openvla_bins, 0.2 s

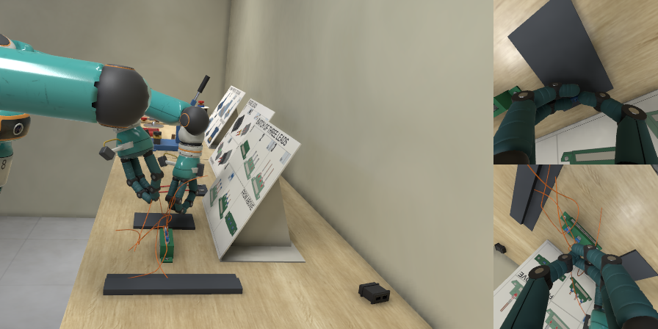R -203 63 1046, 31 93 18, -79 14 60, 0, tips 0 -2 146, 12 2 147, -12 3 147. L -166 119 1238, -16 97 19, 38 -12 92, 2, tips 0 12 130, 12 -3 129, -12 -12 131. Base. Camera 435, 9 -97 -22

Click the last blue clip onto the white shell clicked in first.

132 130 124 128 128 128 1 128 128 128 128 128 128 128 128 128 128 128 128 128 128 128 0 128 128 128 128 128 128 128 128 128 128 128 128
